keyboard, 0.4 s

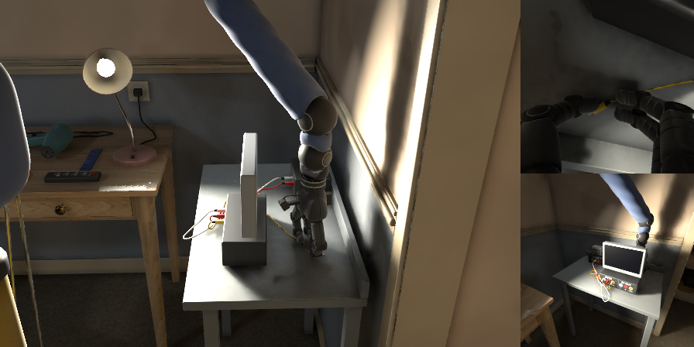R 125 769 1079, -1 100 2, -26 -2 96, 24, tips 0 -24 159, 15 22 160, -15 22 160. Base. Camera 787, 0 46 89, 100 0 0

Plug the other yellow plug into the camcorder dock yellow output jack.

> d17 r26 s1 e16 x1
